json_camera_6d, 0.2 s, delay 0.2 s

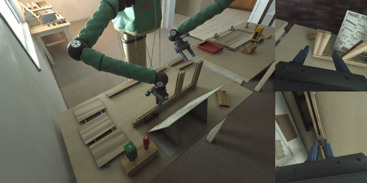R 143 81 920, 7 72 70, -59 -54 61, 17. L 383 -253 1008, 53 83 -15, -81 44 -39, 71. Base. Camera 782, -7 -72 -69
{"right": {"position": [0.143, 0.081, 0.920], "rotation": [-0.808, 0.448, -0.383, -0.586, -0.536, 0.608], "gripper": 0.017}, "left": {"position": [0.383, -0.253, 1.008], "rotation": [0.254, -0.329, -0.909, -0.808, 0.445, -0.387], "gripper": 0.071}, "base": [0.000, 0.000, 0.000]}

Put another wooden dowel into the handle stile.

{"right": {"position": [0.143, 0.078, 0.918], "rotation": [-0.808, 0.448, -0.384, -0.586, -0.536, 0.608], "gripper": 0.017}, "left": {"position": [0.383, -0.253, 1.008], "rotation": [0.254, -0.329, -0.909, -0.808, 0.445, -0.387], "gripper": 0.071}, "base": [0.000, 0.000, 0.000]}
